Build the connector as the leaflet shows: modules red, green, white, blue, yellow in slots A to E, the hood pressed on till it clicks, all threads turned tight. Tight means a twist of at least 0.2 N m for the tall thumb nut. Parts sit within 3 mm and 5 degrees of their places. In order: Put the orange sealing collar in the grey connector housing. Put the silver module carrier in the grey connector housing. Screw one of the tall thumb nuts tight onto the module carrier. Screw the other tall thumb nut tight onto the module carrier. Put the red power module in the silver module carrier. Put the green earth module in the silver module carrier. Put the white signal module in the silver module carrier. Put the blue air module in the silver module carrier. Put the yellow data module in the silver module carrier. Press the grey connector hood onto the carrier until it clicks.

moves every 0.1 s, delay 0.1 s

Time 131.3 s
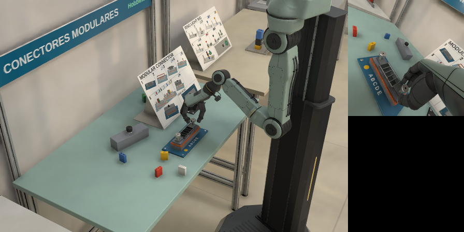C533 R522816717500600500400500506032t519531649i531581650m508582649r487548579e612789664

R500500501499482500500
R500500500500487500500
hold
hold
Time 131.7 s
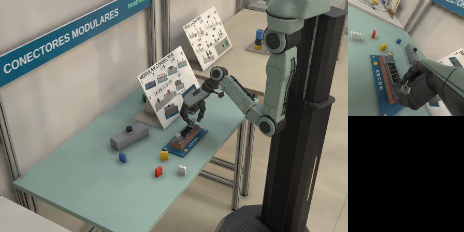C533 R522816717500600500401500484032t519531649i531581650m508582649r487548579e607790668

hold
hold
Rt500503500i500497500m500498500
Rt500506500i500495500m500496500
Ri500495500m500496500
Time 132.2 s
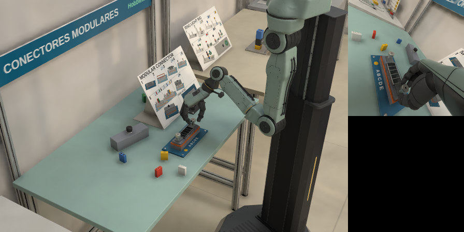C533 R522816717500600500401500484030t519531649i531581650m508581649r487548579e606790668

Rt500505500i500495500m500496500
Rt500505500i499497500m500496500
Rt500505500i499500500m500496501
Rt500499499m500495500
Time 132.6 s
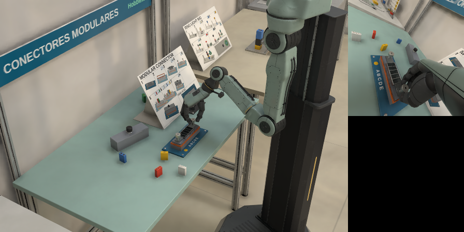C533 R522816717500600500401500484019t519537649i531576650m508576650r487548579e606790668

Rt500504499i500496499m500499499
Rt502518495i499489497m499494497r500500498
R500500500t503528490i498484495m499489494r500500496
R500500500500502500500
